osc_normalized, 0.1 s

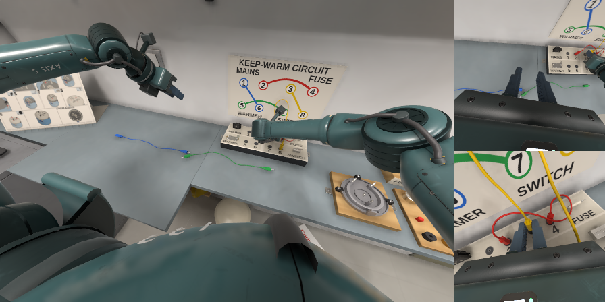R 664 -7 976, 78 -21 -59, -27 -96 0, 13. L 511 336 1168, 63 -12 -77, -18 -98 0, 30. Base. Head 18 47. Camera 105 25 1408, 65 21 -73, 31 -95 0

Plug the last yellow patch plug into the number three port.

[0.001, 0.001, -0.025, 0.000, 0.000, 0.000, 1.00, 0.000, 0.000, 0.000, 0.000, 0.000, 0.000, 0.46, 0.000, 0.000, 0.000, 0.000, 0.000]
